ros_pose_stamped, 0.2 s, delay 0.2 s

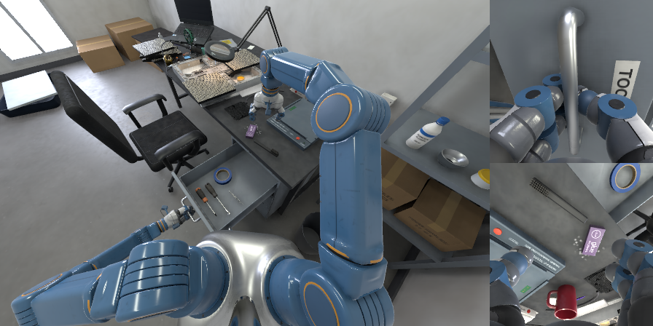R 603 -29 449, 8 1 -100, 6 100 2, 77, tips 0 -51 116, 15 49 118, -15 49 118. L 291 312 84, 68 -69 -25, 18 -17 97, 0, tips 0 8 114, 15 -6 118, -15 -6 119. Camera 52 7 901, 56 5 -83, 9 -100 0
right_pose: {position: {x: 0.6029, y: -0.0294, z: 0.4494}, orientation: {x: 0.031, y: 0.999, z: 0.007, w: 0.041}}
right_gripper: {position: 0.0770}
right_thumb: {thumb_x: 0.0000, thumb_y: -0.0507, thumb_z: 0.1162}
right_index: {index_x: 0.0153, index_y: 0.0490, index_z: 0.1175}
right_middle: {middle_x: -0.0153, middle_y: 0.0490, middle_z: 0.1175}
left_pose: {position: {x: 0.2905, y: 0.3121, z: 0.0839}, orientation: {x: 0.729, y: 0.303, z: 0.233, w: 0.568}}
left_gripper: {position: 0.0000}
left_thumb: {thumb_x: 0.0000, thumb_y: 0.0083, thumb_z: 0.1138}
left_index: {index_x: 0.0152, index_y: -0.0057, index_z: 0.1184}
left_middle: {middle_x: -0.0152, middle_y: -0.0061, middle_z: 0.1186}

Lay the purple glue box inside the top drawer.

right_pose: {position: {x: 0.6385, y: 0.0082, z: 0.4092}, orientation: {x: 0.059, y: 0.995, z: 0.014, w: 0.079}}
right_gripper: {position: 0.0660}
right_thumb: {thumb_x: 0.0000, thumb_y: -0.0451, thumb_z: 0.1161}
right_index: {index_x: 0.0153, index_y: 0.0441, index_z: 0.1175}
right_middle: {middle_x: -0.0153, middle_y: 0.0441, middle_z: 0.1175}
left_pose: {position: {x: 0.2902, y: 0.3123, z: 0.0848}, orientation: {x: 0.729, y: 0.301, z: 0.234, w: 0.568}}
left_thumb: {thumb_x: 0.0000, thumb_y: -0.0036, thumb_z: 0.1053}
left_index: {index_x: 0.0142, index_y: 0.0077, index_z: 0.1098}
left_middle: {middle_x: -0.0152, middle_y: 0.0058, middle_z: 0.1112}
